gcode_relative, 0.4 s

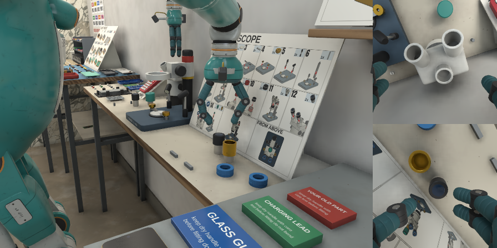R 449 -332 93, -1 -1 -100, -82 57 0, 44, tips 0 -31 145, 12 30 146, -12 30 147. L 567 144 214, 0 0 -100, 40 92 0, 114, tips 0 66 145, 12 -65 147, -12 -65 147. Base. Camera 34 -898 305, 46 83 -31, 87 -49 0

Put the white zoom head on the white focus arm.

T1 G91 G1 X0.0 Y0.0 Z0.0 A0.0 B0.0 C0.0 S44.1
T2 G91 G1 X12.0 Y6.6 Z-9.3 A0.3 B0.0 C20.0 S114.2
